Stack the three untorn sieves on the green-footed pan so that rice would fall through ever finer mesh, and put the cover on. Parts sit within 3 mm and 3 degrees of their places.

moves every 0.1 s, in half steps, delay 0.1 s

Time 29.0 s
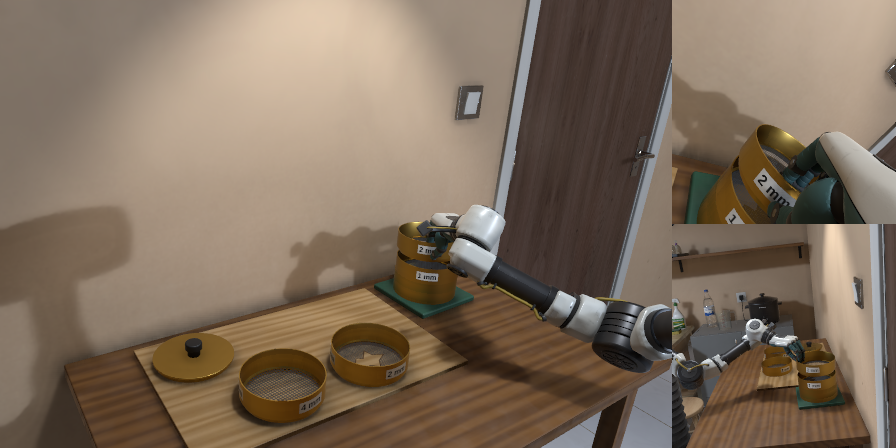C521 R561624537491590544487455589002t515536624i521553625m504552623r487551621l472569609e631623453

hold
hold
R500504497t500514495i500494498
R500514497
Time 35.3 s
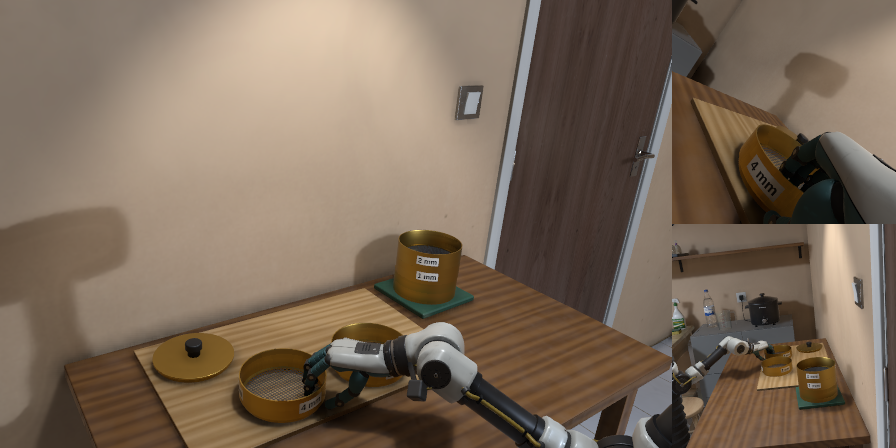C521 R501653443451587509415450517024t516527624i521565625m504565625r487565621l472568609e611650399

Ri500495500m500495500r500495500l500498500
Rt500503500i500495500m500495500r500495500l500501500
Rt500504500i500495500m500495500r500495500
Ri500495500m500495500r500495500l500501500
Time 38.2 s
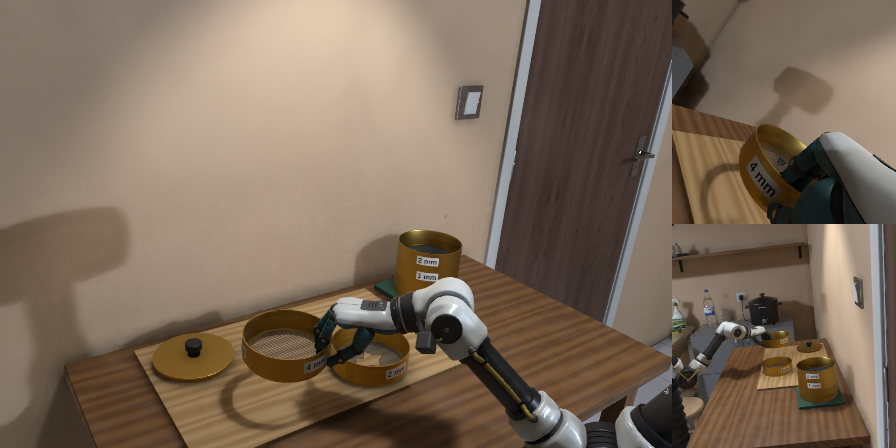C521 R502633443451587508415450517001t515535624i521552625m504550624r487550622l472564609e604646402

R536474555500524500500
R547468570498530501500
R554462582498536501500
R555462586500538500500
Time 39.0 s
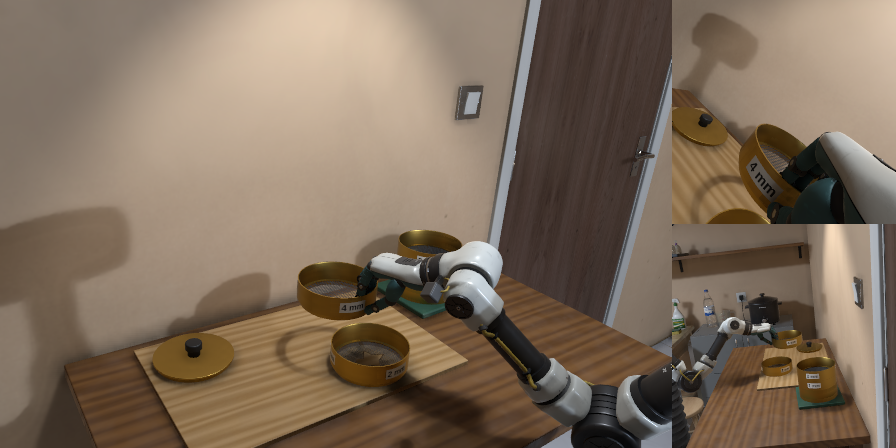C521 R522622476460588527431452554001t515535624i521552625m504550624r487550622l472564609e614642426

R556462588500538500500
R557464590500538500500
R556468591500538500500
R557470592499540498500i500494498l501499500
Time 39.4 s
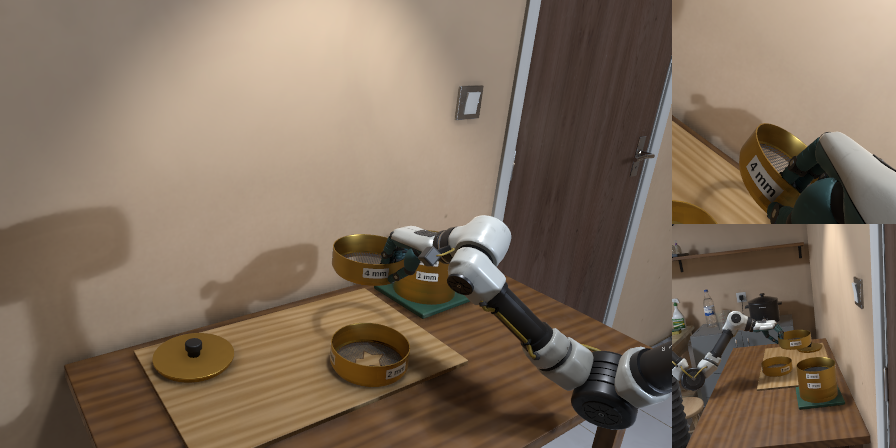C521 R534615496469589535448454572001t515535624i521552625m504550624r487550622l472564609e619634440

R557474592500540497500
R557478592502538499500
R557484592500538500500
R556490591500538500500
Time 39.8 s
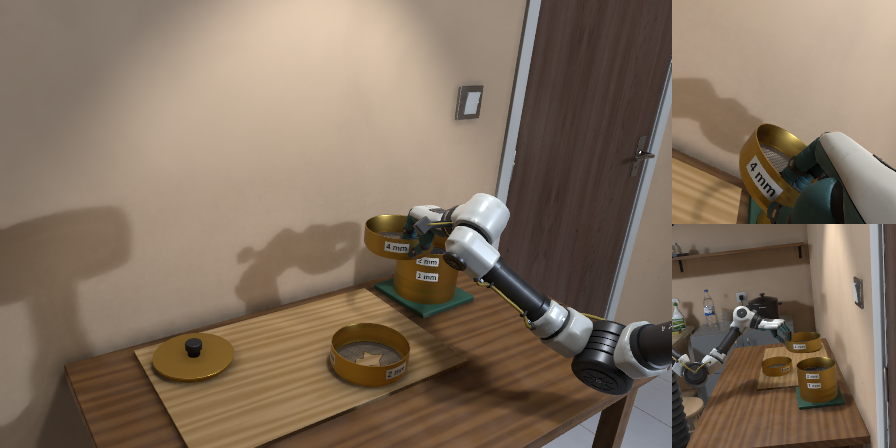C521 R546611516481589541470455584001t515535624i522553626m504550624r487550622l472564609e622626449

R554502585500536497500
R547510575500532497500
R535514554502524499500
R524512535502516499500
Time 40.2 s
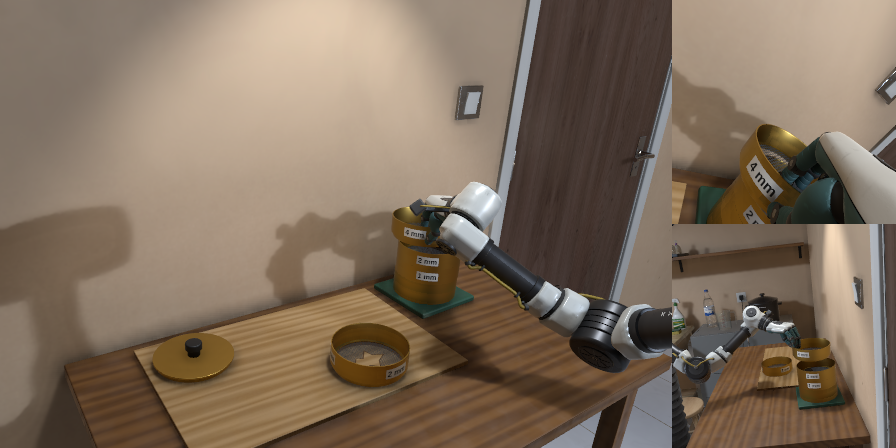C521 R557613534492590542491457590001t515535624i522553626m504550624r487550622l472564609e621621453

R512504516
R504496502
R501494494503500500500
hold
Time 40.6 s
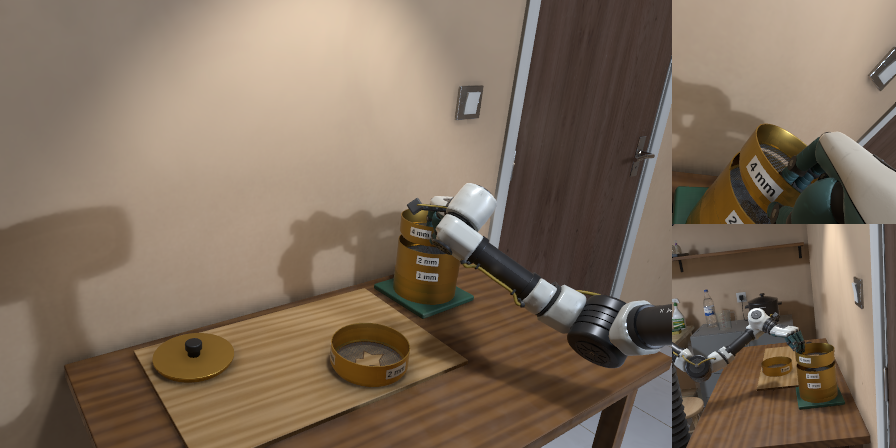C521 R559615537495590543495457590001t515535624i522553626m504550624r487550622l472564609e621621453

hold
R499504498500500500500
R498514497
R499516496500500500500
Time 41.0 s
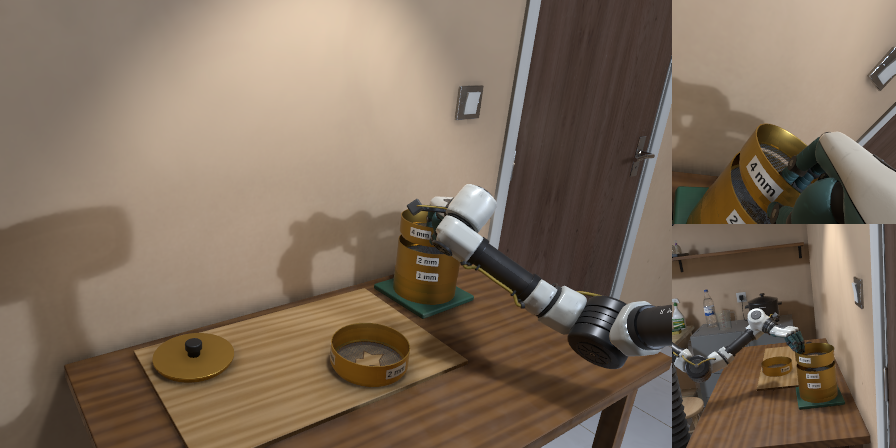C521 R559616537494590542495457590001t515535624i522553626m504550624r487550622l472564609e620622453

R500512497
R503508498
R502506496
R502504496500500500500
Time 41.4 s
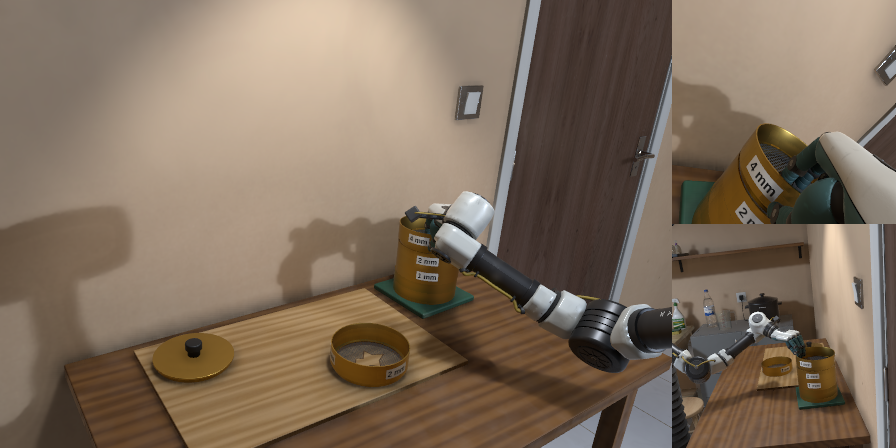C521 R559620537494591542495458590001t515535624i522553626m504550624r487550622l472564609e621623452

R500504497
hold
hold
hold
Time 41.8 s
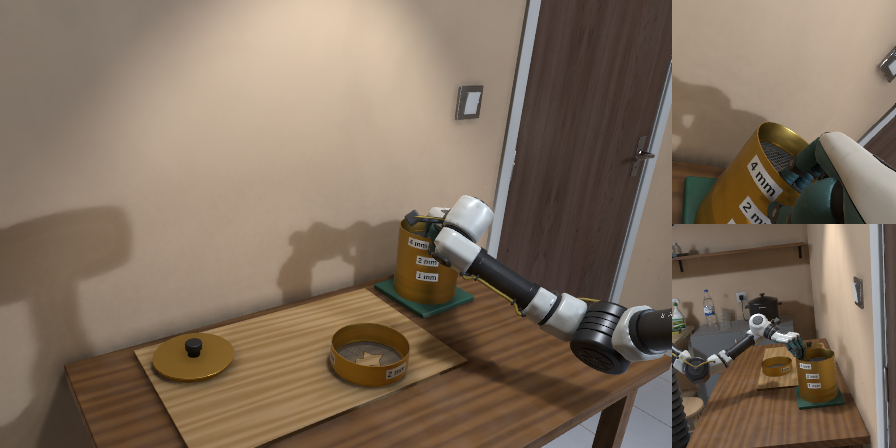C521 R558622537494591541495458591001t515535624i522552626m504550624r487550622l472564609e621623452

R500496497500500500500t500507498i499497499r500498499
R502498496t500499500i500499500r500499500
Rt500498500i500502500m500502500r500502500l500502500
Rt500496500i500504500m500505500r500505500l500504500
Rt500490500i500514500m500514501r499518501l500510500
R502494499t500485500i500519500m500517501r499516500l501507500
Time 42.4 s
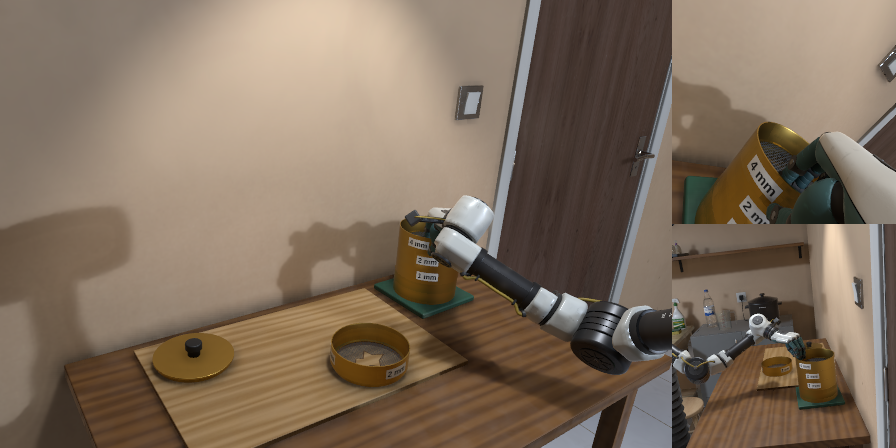C521 R559622537494591541495458591007t515532624i521555626m504553624r487553622l472566610e622623452

R500480497t500491500i500514499m500515501r501510499l501505500
R500460497t500497500i500506499r501507499
R499436488t500502500
R496426475
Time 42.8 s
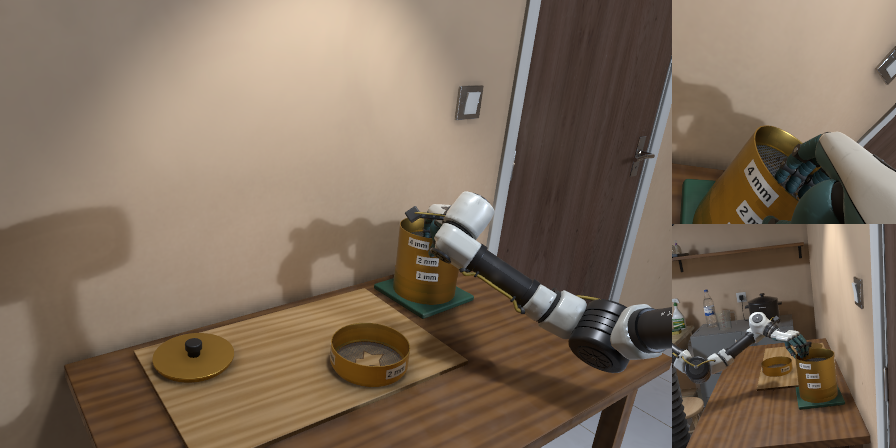C521 R558617537494591541495458591033t515522624i521571625m504569625r487568622l473573610e619621453

R490444443
R482474413
R479492403
R480496410
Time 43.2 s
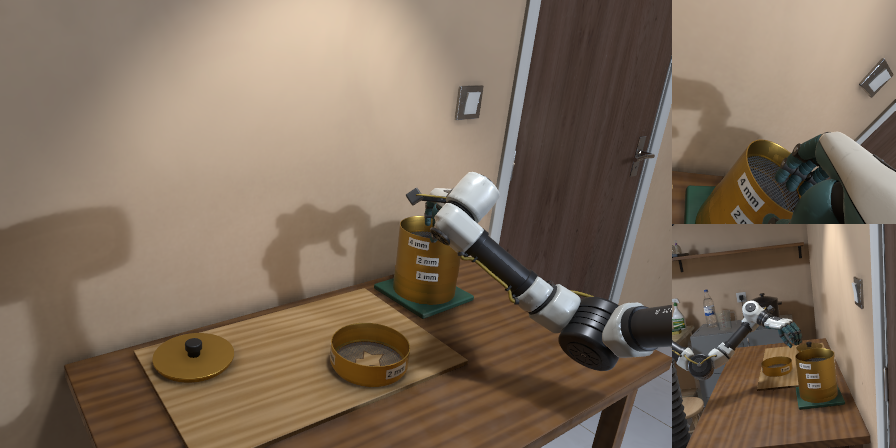C521 R556608524494591542495458591032t515523624i521571625m504570625r487571622l473573610e614624448

R484498429
R491498452
R496498475
hold
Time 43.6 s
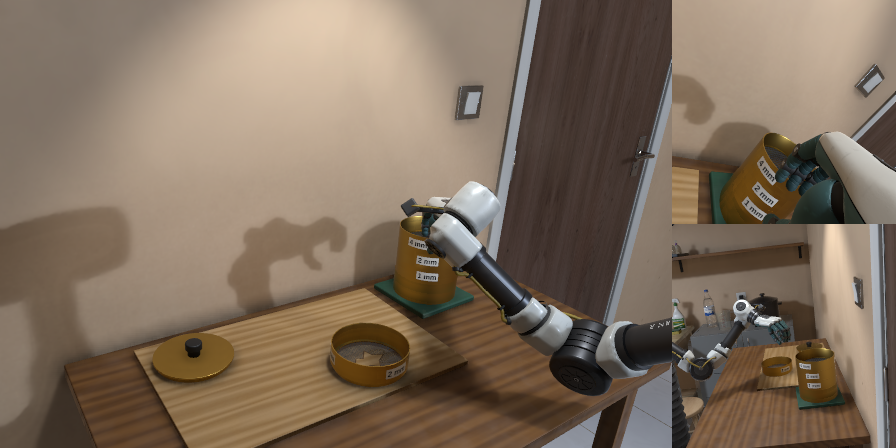C521 R553608512494591542495458591032t515523624i521571625m504570625r487571622l473573610e609629442

hold
hold
B501500501
B506496504
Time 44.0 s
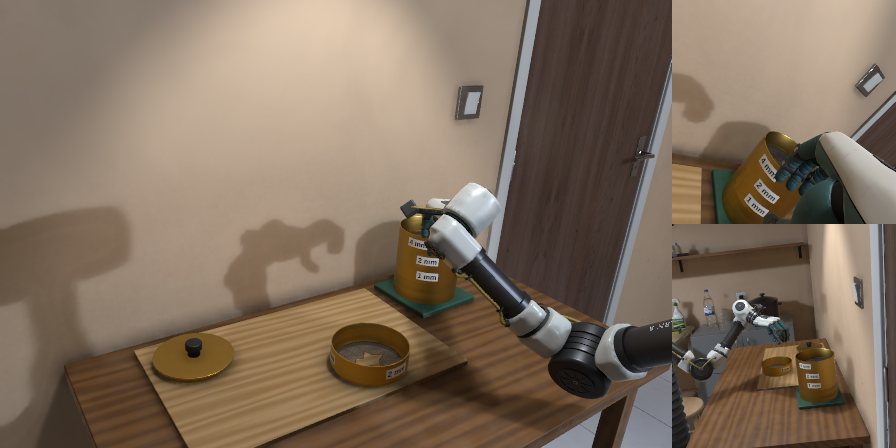C521 R552608511494591541495458591032t515523624i521571625m504570625r487571622l473573610e609628442

B515491509
B526485516
B534480522
B539477525
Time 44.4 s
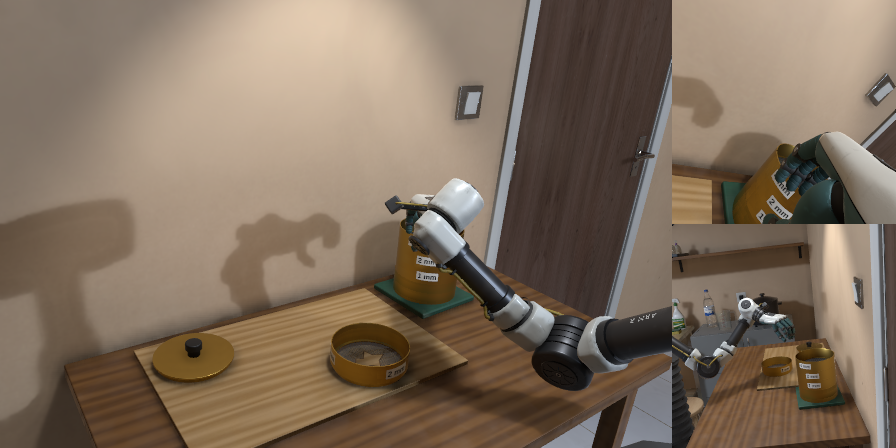C521 R538608516492591541491458590032t515523624i521571625m504570625r487571622l473573610e597628450

B541477525
B539478524
B533481521
B525486516
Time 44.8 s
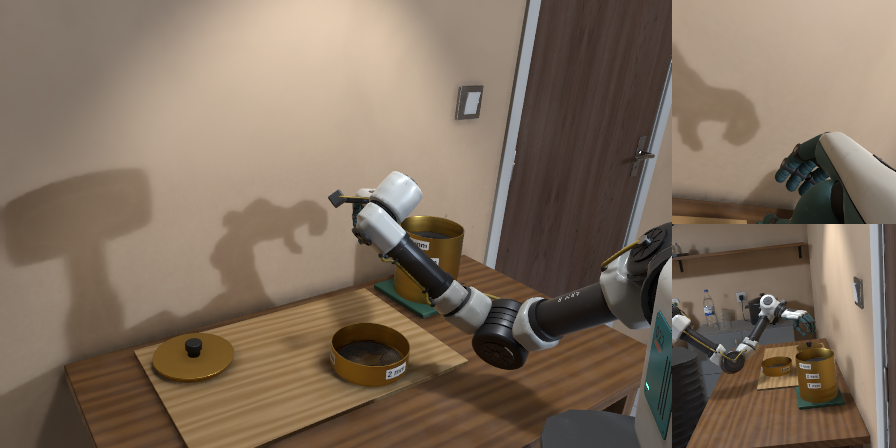C521 R512609524490591540485459590032t515523624i521571625m504570625r487571622l473573610e577628462

B514493509
hold
hold
R504494495500500500500
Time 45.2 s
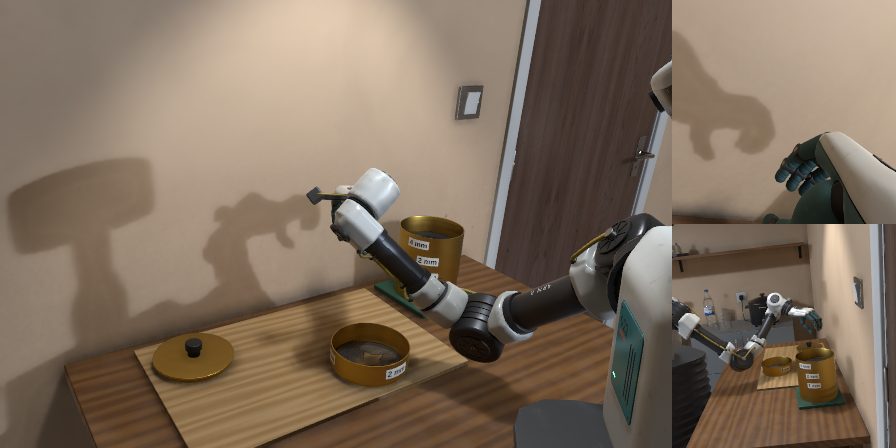C521 R508608524489591540483458589032t515523624i521571625m504570625r487571622l473573610e573629464

hold
hold
hold
hold
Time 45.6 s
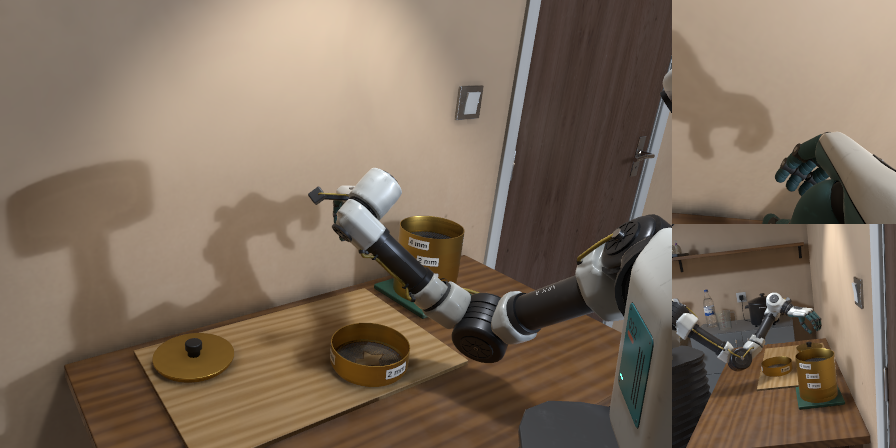C521 R507608525489591540483459590032t515523624i521571625m504570625r487571622l473573610e572628463

hold
hold
hold
R492496491502494499500t500495500i500505500m500506500r500505500l500505500
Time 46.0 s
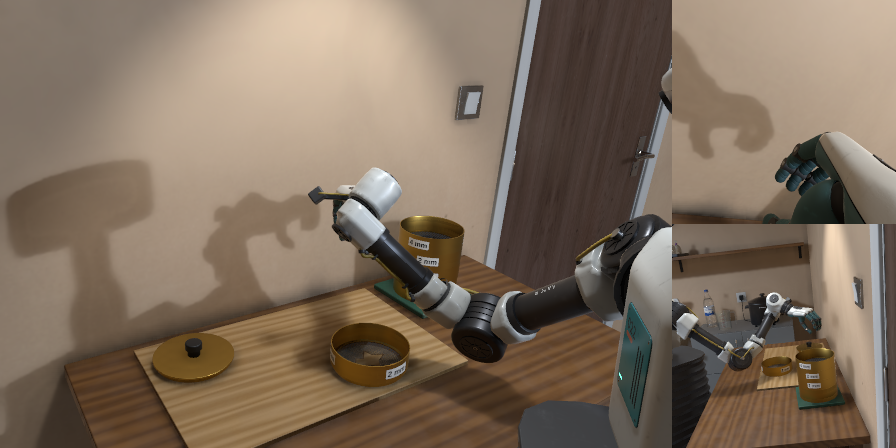C521 R507608525489591540483459589032t515523624i521571625m504570625r487571622l473573610e572628464

R480498481503486496500t500491500i500509500m500510500r500509500l500509500
R467504470506476494500
R458510462507468492500
R453516458507466492500m500501500
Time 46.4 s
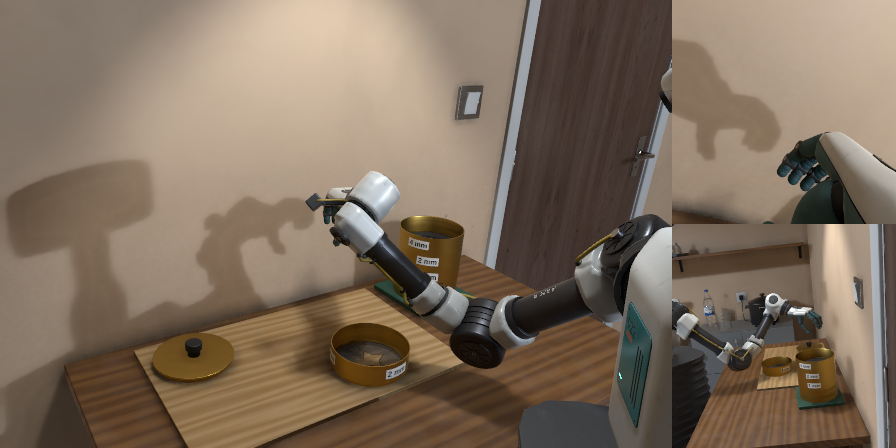C521 R501610520487590541467457584049t515515624i521579625m504579625r487579622l473581610e571631459

R453518458507464492500
R453522458507464492500
R454522459508464493500
R452522460508464493500
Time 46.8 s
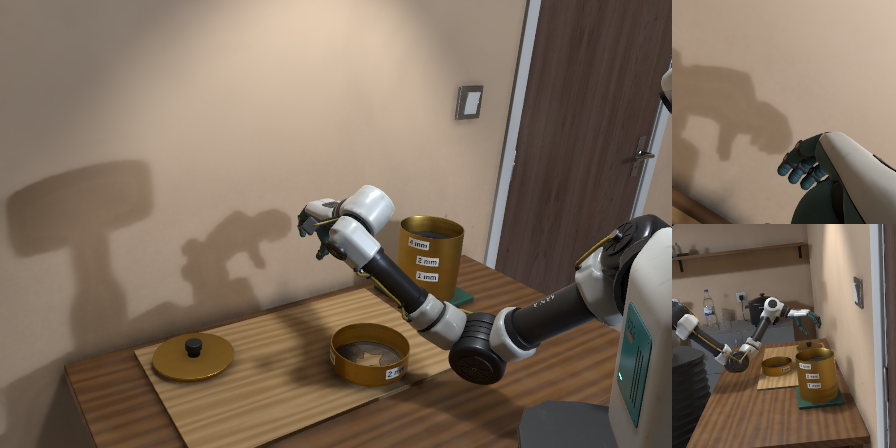C521 R490615511482589542445456570050t515514624i521580625m504579625r487580622l473581610e570634453

R454520459507464492500
R453522458507464492500
R453522458507464492500
R452522460508464491500
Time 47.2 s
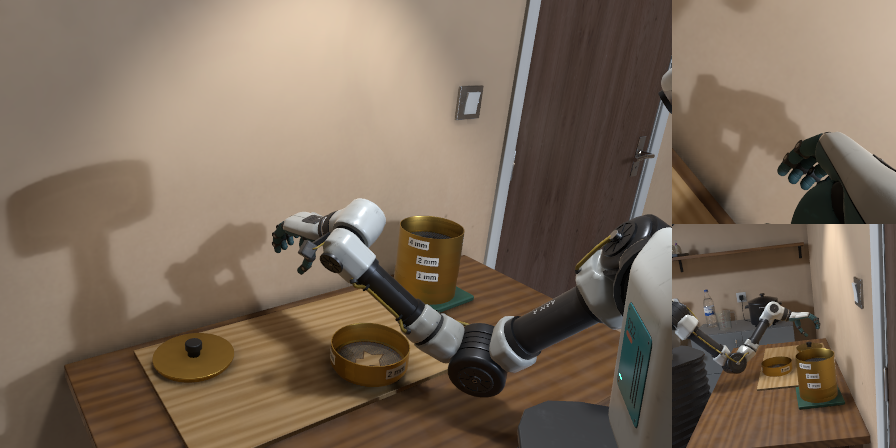C521 R480620503477588541426457551050t515514624i521580625m504579625r487580622l473582610e568636448

R453522462508464493500
R454522459508464493500
R454522459507462492500
R452520460507462492500
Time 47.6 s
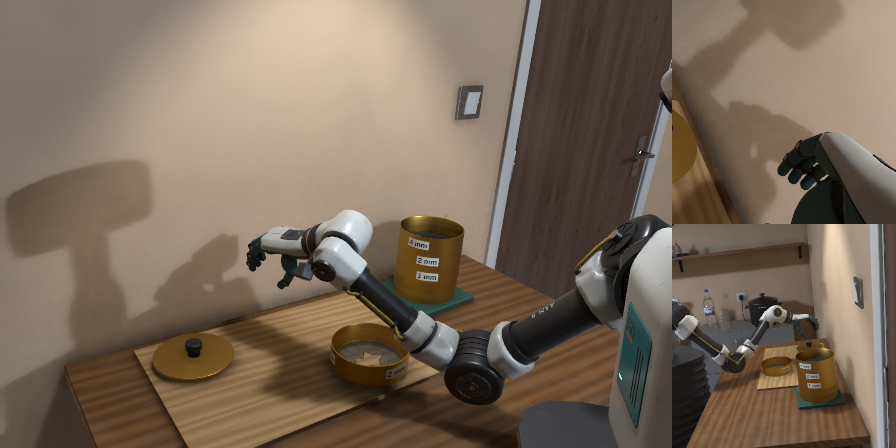C521 R469625495472588539412460527050t515514624i521580625m504579625r487580622l473582610e565636444

R452524460507464492500
R454522459507464492500
R454522459507464492500
R454520459508464493500
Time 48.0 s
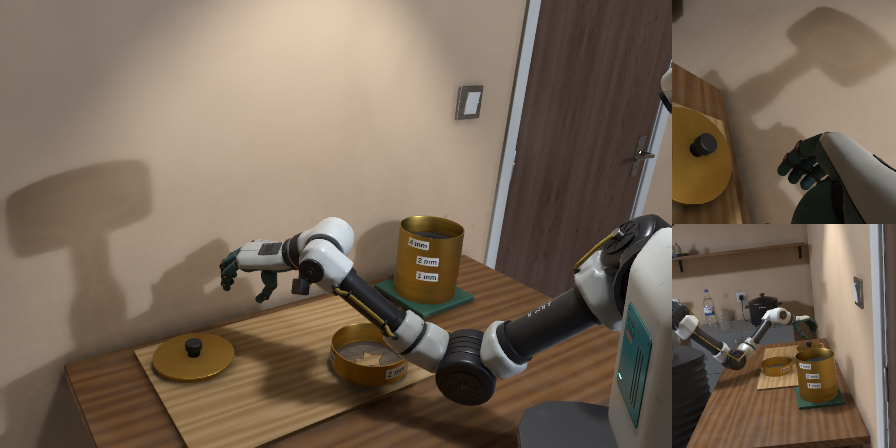C521 R459631487468588535406465501050t515514624i521580625m504579625r487580622l473582610e560634442

R452522460507464492500
R452522460507464492500
R452520460507464492500
R455518461508464493500
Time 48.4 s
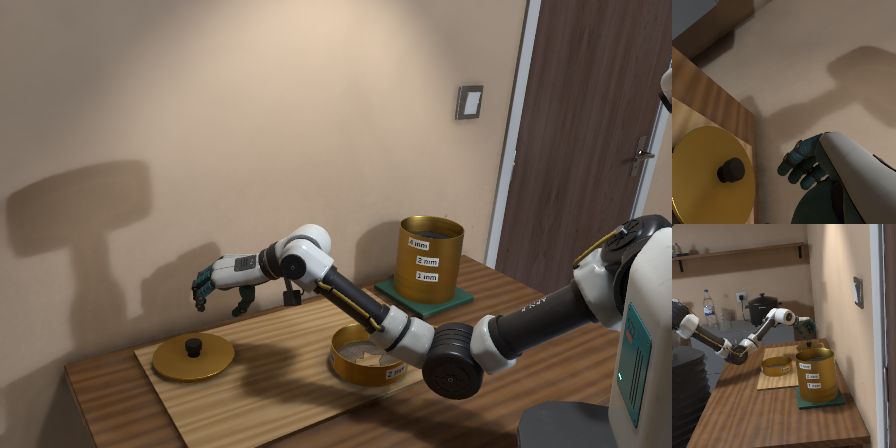C521 R448637479465588531407472474050t515514624i521580625m504579625r487580622l473582610e554629440

R456516463508466493500
R467512470506474494500
R477506479504482495500
hold
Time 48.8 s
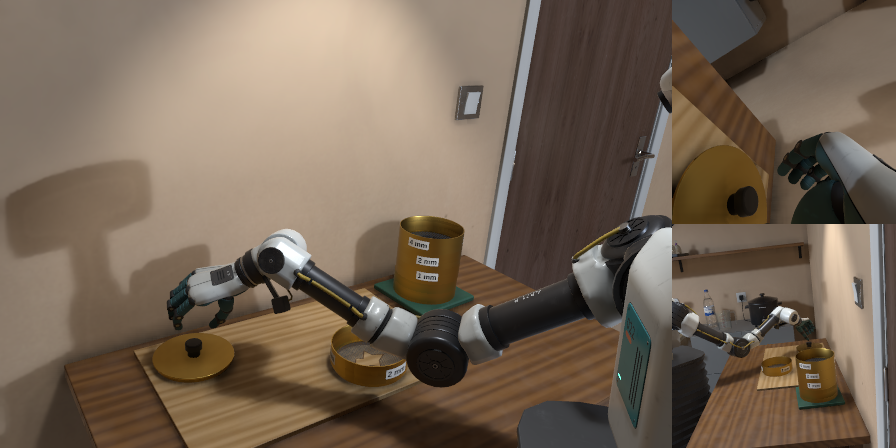C521 R441640473463589528413478456050t515514624i521580625m504579625r487580622l473582610e547623439

R499498494
hold
hold
R503508498
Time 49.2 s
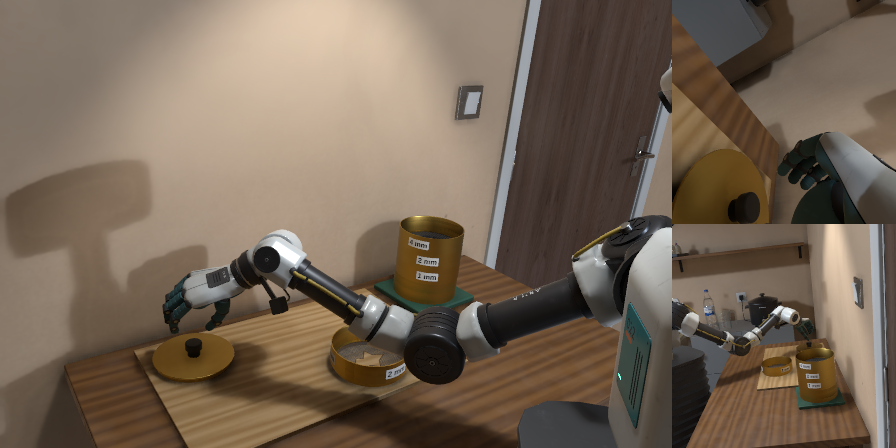C521 R440640472463589528414478455050t515514624i521580625m504579625r487580622l473582610e547623439

R505524497498500501500
R505536497
R503538498t500505500i500495500m500495500r500495500l500497500
R501534497
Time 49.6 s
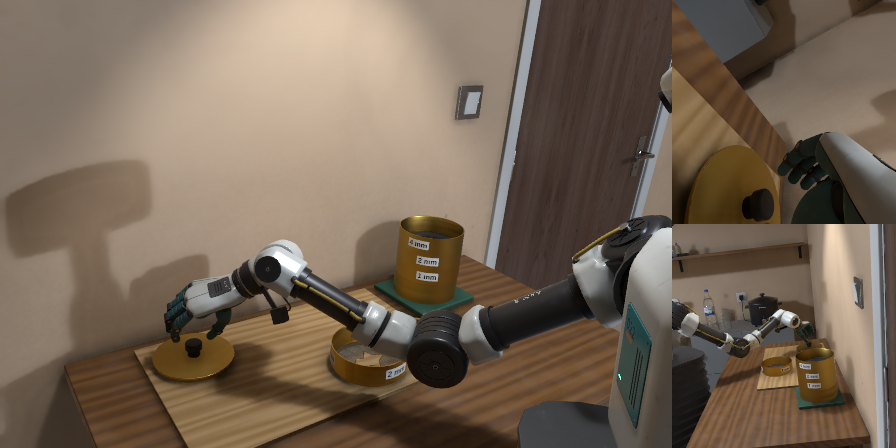C521 R441647472463589527414477455049t515515624i521579625m504579625r487579622l473581610e549625439

R501526497t500505500m500495500r500495500
R503514496t500504500i500496500m500495500r500495500l500497500
Rt500504500i500496500m500495500r500495500l500497500
Ri500496500m500495500r500495500l500497500
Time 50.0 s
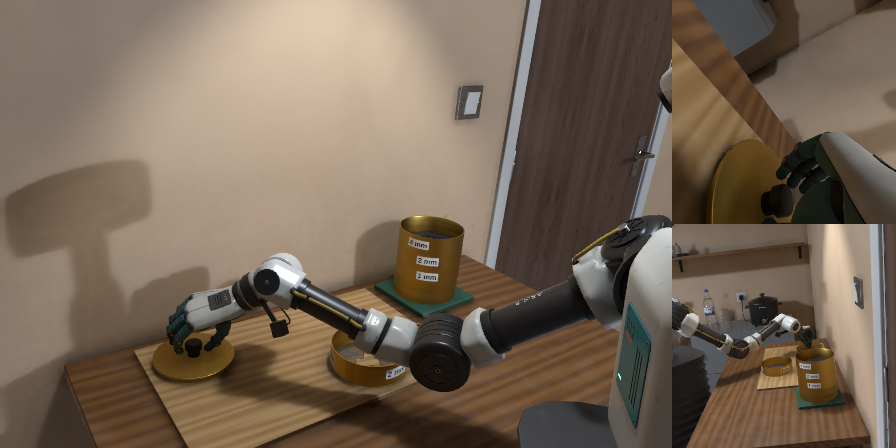C521 R441651472462589527414477455037t515521624i521573625m504572625r487572622l473577610e549626438

Rt500504500i500496500m500495500r500495500l500497500
Rt499504500i500496500m500495500r500495500l500497500
Ri500496500m500495500r500495500l500497500
Rt500504500i500496500m500501500r500495500l500496500
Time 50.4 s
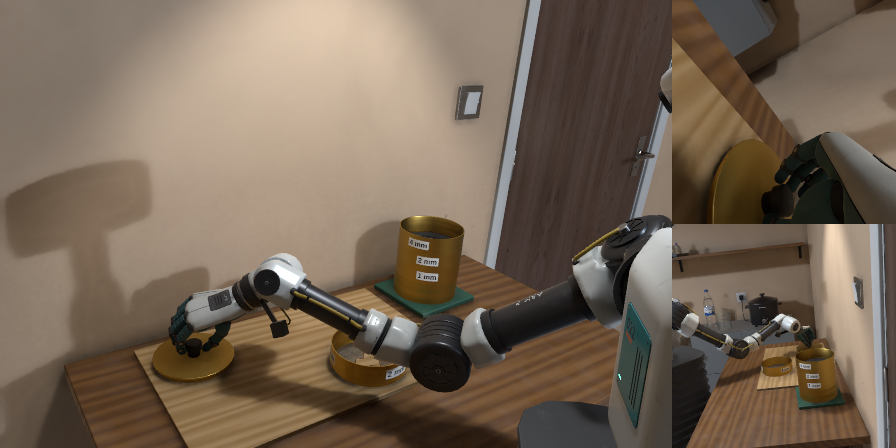C521 R441651472462589527414477455029t515524624i521568625m504567626r487566622l473573610e549626438

Rt500499500i500496501m500501500r500495500l500496500
R502496499r500495500l500496500
Rt500503499i499500499m500498499r500499500l500493500
Rt501510498i499497498m500496499
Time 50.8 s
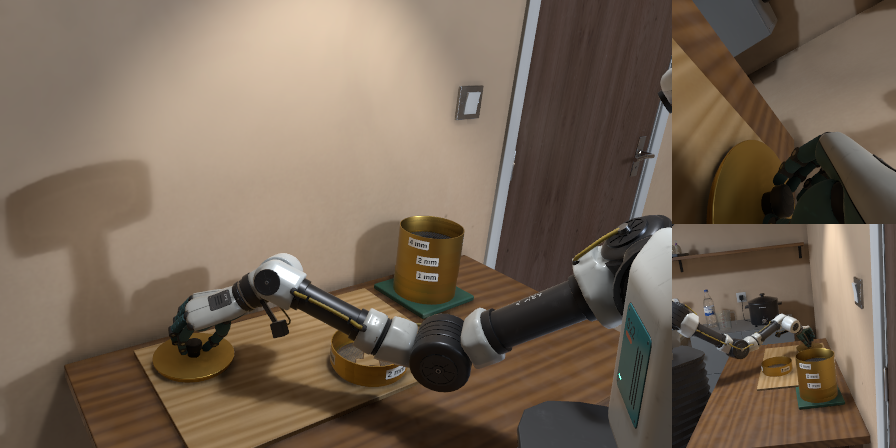C521 R441651472463589527414477455029t515523624i521566626m504568626r487561622l472568610e549626438

Rt501512498i499496498
R501492497t500509498i500496499
R501480497t500509498i500495499m500496499
R501466497t500509498
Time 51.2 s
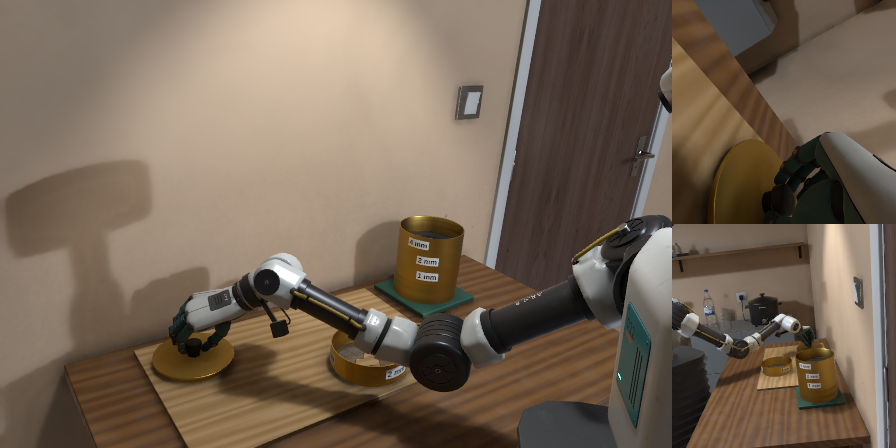C521 R441651472463589527414477455026t515526624i521566625m504568626r487562622l472564610e549625438

R502444499
R503426498
R507412496t500511497m501495498
R514416492t500513497i500494498
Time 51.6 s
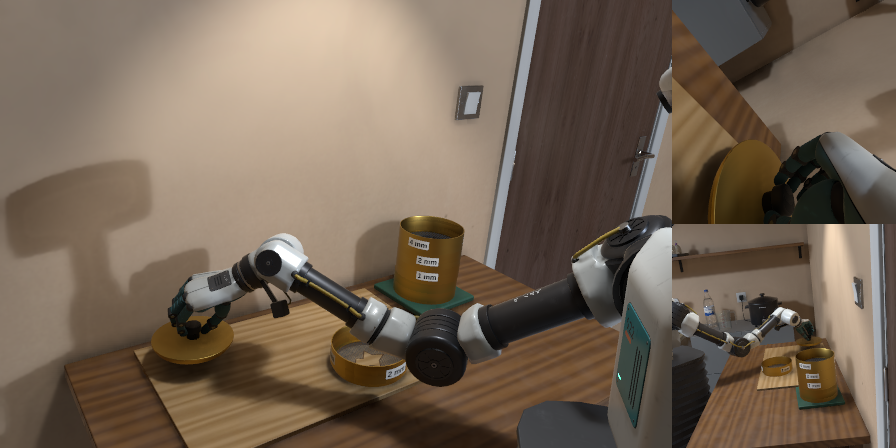C521 R441638472462589527414477455026t515526624i521566625m504568626r487562622l472564610e547623439

R532428487i500493498
R544444484m500494498
R544464484
R531476490
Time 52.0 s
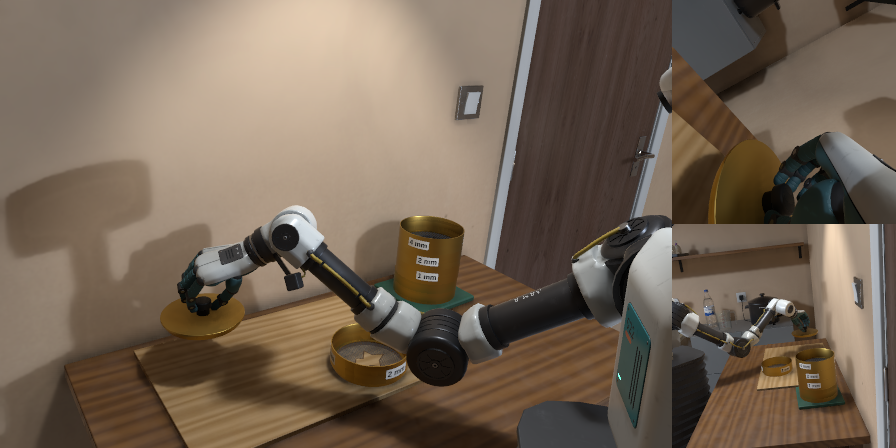C521 R448626469462589527414477455025t515527624i522566625m504568625r487562622l472564610e549625440

R517488493
hold
hold
R501494497
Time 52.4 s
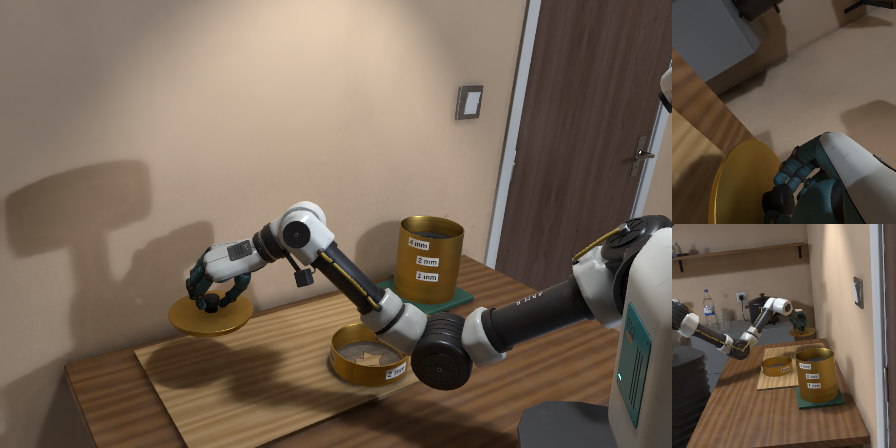C521 R450625469463589527414477455025t515527624i522565625m504568625r487562622l472564610e550626440

hold
hold
B498499496
B494494484
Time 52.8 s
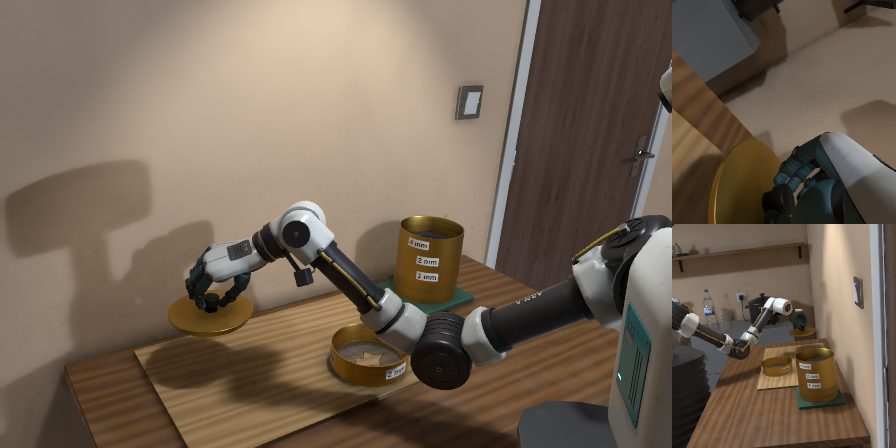C521 R451625469463589527414477455025t515527624i522566625m504568625r487562622l472564610e551626440

B487489468
B481484452
B476480441
Rt499512497i499494499 B473478434
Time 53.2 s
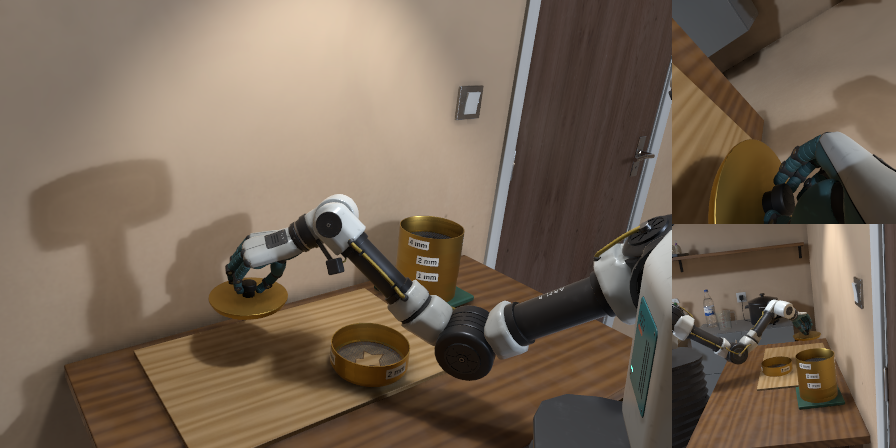C521 R474625494467589532408477467025t515527624i522566625m504568625r487562622l472564610e570626452

B472478434
B473479436
B477482445
B483486457
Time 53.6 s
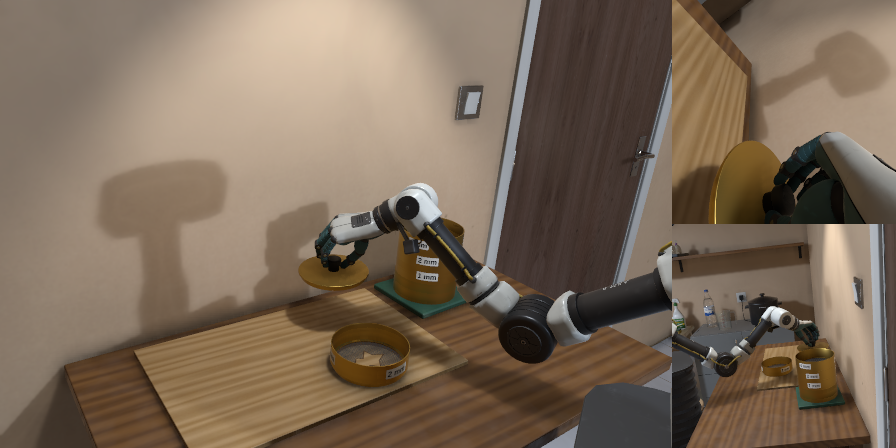C521 R514625522473589537404477485025t515527624i521566625m504568626r487562622l472564610e599626462

B490491473
hold
hold
R497494497 B500500500
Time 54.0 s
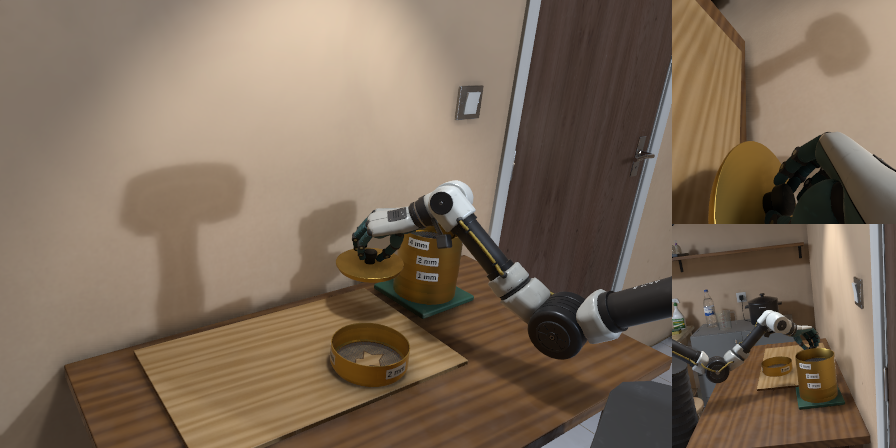C521 R524625528475589539403477489025t515527624i521566625m504568626r487562622l472564610e606626464

R503480500
R512458502
R513432503
R512416504499498502500
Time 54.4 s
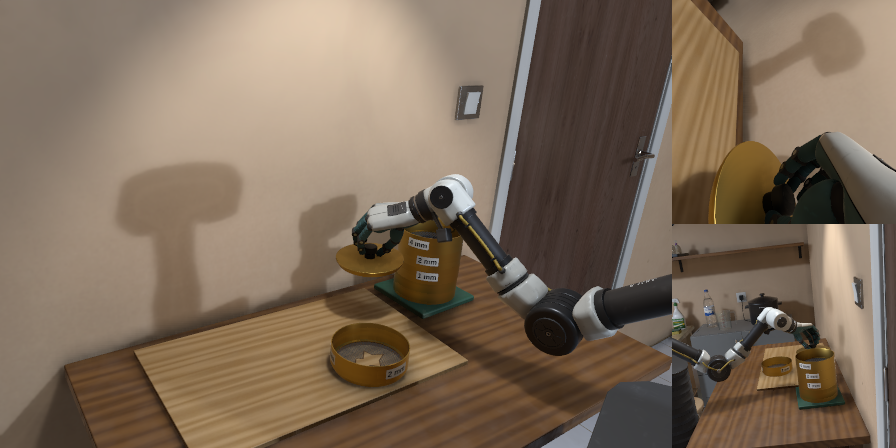C521 R525618529475589539403477490025t515527624i521566625m504568626r487562622l472564610e605623467

R520406511
R532404518
R548410529502498501500i500495499m501493497
R564426539
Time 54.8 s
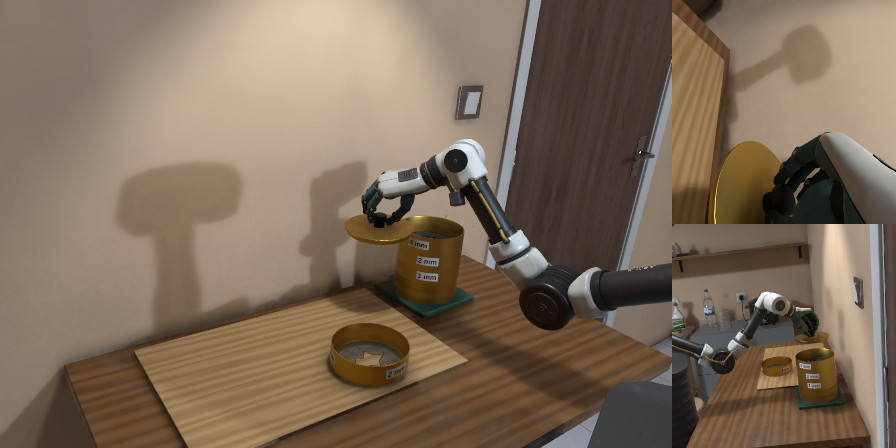C521 R531600533474589538404476488025t515527624i521566625m504568626r487562622l472564610e606614475

R576450546
R582472551
R582498554499498502500
R581518553
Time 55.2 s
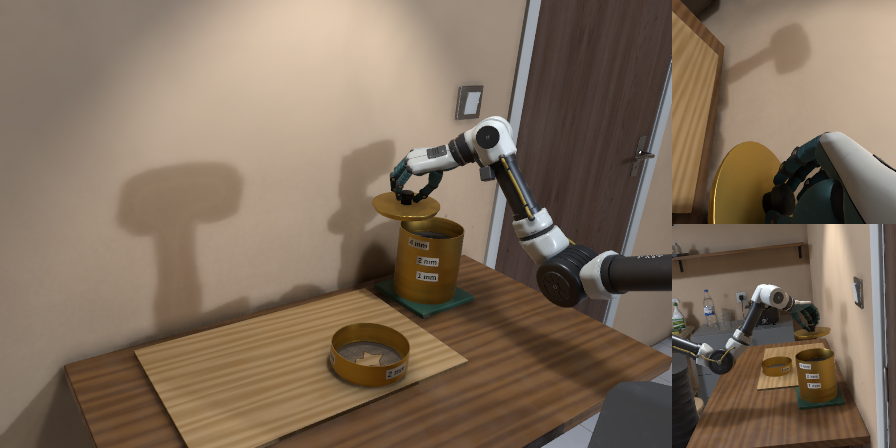C521 R548594544473588538404476487025t515527624i521566625m504568625r487562622l472564610e621610487

R573534547
R561540536502498501500
R542536524
R526526513
